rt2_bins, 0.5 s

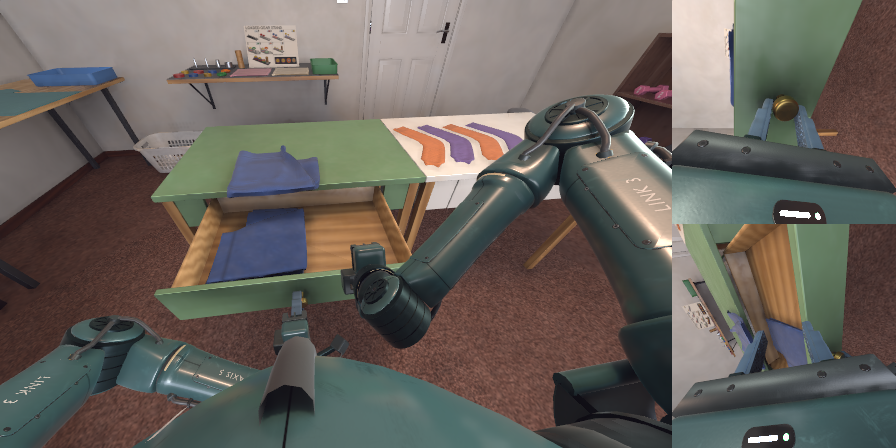R 385 -98 174, 79 -1 -61, -61 0 -79, 50. L 384 38 50, 97 0 -25, -25 0 -97, 32. Base. Head -9 43. Camera 112 -12 551, 72 -11 -68, -15 -99 0

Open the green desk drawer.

0 128 128 128 128 128 128 139 117 128 128 128 128 128 255 128 128 128 128 128
